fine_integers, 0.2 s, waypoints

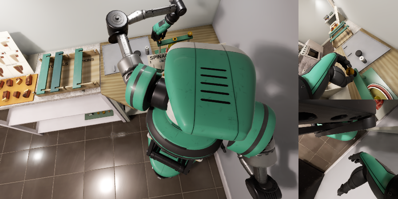R 36 -255 785, -67 -58 -46, 40 23 -89, 96, tips 15 -12 123, 21 106 124, 4 106 125, -13 107 122, -28 104 102. L 447 324 1053, 1 -1 -100, 54 -84 1, 21, tips 15 -29 124, 23 -66 125, 6 -64 125, -10 -43 56, -22 -42 51. Base. Camera -212 14 1778, 33 24 -91, 43 -90 -8
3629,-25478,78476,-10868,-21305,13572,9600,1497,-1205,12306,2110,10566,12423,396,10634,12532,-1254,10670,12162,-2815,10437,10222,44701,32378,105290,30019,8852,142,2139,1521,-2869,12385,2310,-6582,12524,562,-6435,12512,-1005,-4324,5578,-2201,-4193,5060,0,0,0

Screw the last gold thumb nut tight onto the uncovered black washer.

3618,-25479,78476,-10871,-21306,13571,9600,1492,-1201,12307,2112,10562,12425,393,10631,12533,-1256,10666,12164,-2816,10434,10224,44605,32356,104885,30082,8790,74,648,1565,-4515,11887,2191,-5725,12299,560,-5576,12166,-1036,-4264,5595,-2131,-4108,5102,3,-7,-1
